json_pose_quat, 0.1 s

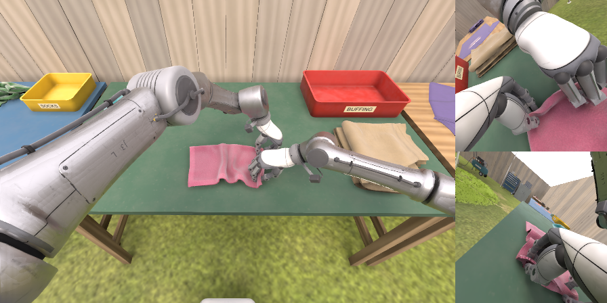R 547 -113 17, 4 24 -97, 15 96 24, 2, tips 18 46 131, 25 64 134, 6 64 134, -11 62 131. L 661 -134 18, 4 24 -97, 15 96 25, 9, tips 16 -37 134, 25 -63 135, 6 -62 136, -11 -64 131. Base. Head 0 49. Camera 133 -3 634, 66 0 -75, 0 -100 0
{"right": {"position": [0.547, -0.113, 0.017], "rotation": [0.011, 0.078, 0.989, 0.123], "gripper": 0.002, "thumb": [0.018, 0.046, 0.131], "index": [0.025, 0.064, 0.134], "middle": [0.006, 0.064, 0.134], "ring": [-0.011, 0.062, 0.131]}, "left": {"position": [0.661, -0.134, 0.018], "rotation": [0.009, 0.076, 0.989, 0.124], "gripper": 0.009, "thumb": [0.016, -0.037, 0.134], "index": [0.025, -0.063, 0.135], "middle": [0.006, -0.062, 0.136], "ring": [-0.011, -0.064, 0.131]}, "base": [0.000, 0.000, 0.000], "head": [0.001, 0.852]}

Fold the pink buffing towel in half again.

{"right": {"position": [0.547, -0.110, 0.015], "rotation": [0.012, 0.077, 0.985, 0.154], "gripper": 0.000, "thumb": [0.020, 0.066, 0.122], "index": [0.022, 0.048, 0.128], "middle": [0.006, 0.057, 0.131], "ring": [-0.011, 0.061, 0.131]}, "left": {"position": [0.661, -0.131, 0.016], "rotation": [0.010, 0.076, 0.985, 0.157], "gripper": 0.000, "thumb": [0.017, -0.041, 0.134], "index": [0.025, -0.059, 0.135], "middle": [0.006, -0.056, 0.136], "ring": [-0.011, -0.060, 0.131]}}
